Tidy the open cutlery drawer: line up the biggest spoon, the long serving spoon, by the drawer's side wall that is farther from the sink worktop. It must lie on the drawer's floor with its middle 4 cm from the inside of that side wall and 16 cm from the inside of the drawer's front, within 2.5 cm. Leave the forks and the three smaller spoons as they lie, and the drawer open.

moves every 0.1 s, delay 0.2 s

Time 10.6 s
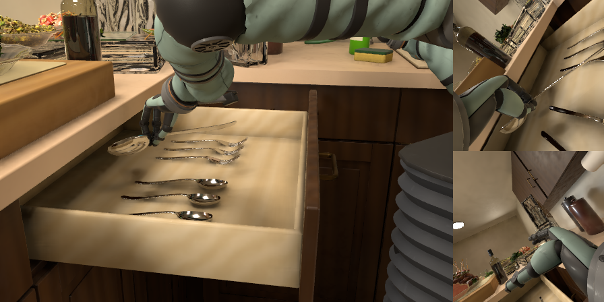C520 R564515508410497456460463584081t513490603i518589604m503590605e662574482 L467565450477597513565525428000t511462602i517459605m503458604e495497360

L510489470492517496500
L510493469492517497500
L509498467492517498500
L508503465492517498500
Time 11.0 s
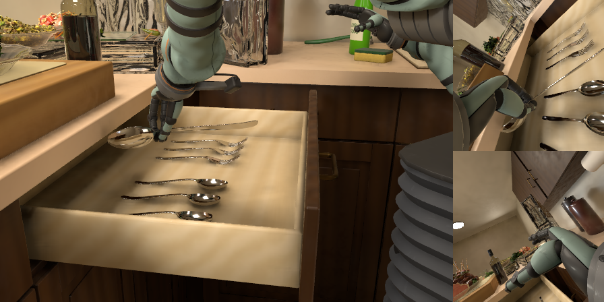C520 R564515508410497456460463584081t513490603i518589604m503590605e662574482 L472559438485599505546512412000t510462602i517459605m503458604e502471360

L507509465493517498500
L506514465494518498500
L504520466495518499500
L503524468495518499500
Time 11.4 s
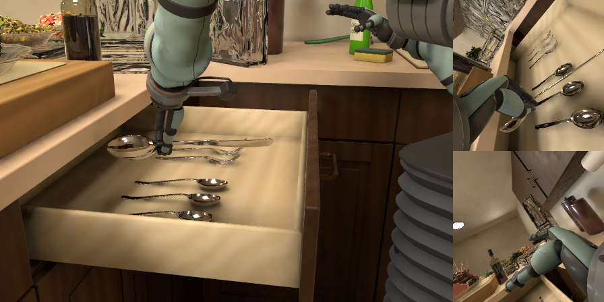C520 R564515508410497456460463584081t513490603i518589604m503590605e662574482 L475562424488599498522501402000t510462602i517459605m503458604e507462360

L503527471495518499500
L502528475496517499500
L502525480497512500500
L502521486498506500500
